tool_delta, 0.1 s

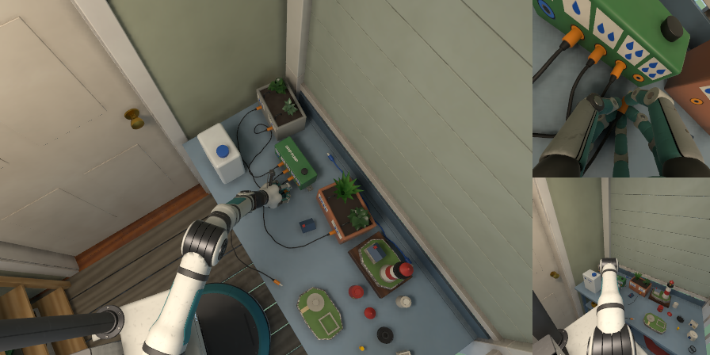R 21 1445 424, 57 74 36, 31 21 -93, 9, tips 0 -12 146, 21 -6 145, 7 10 146, -7 9 145, -11 -3 145. Base. Camera 1474, -4 95 32, 100 4 0

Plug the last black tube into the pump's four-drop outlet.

R507498506500499500491t499514491i492503496m487481484r506489493l513506491 B500500500
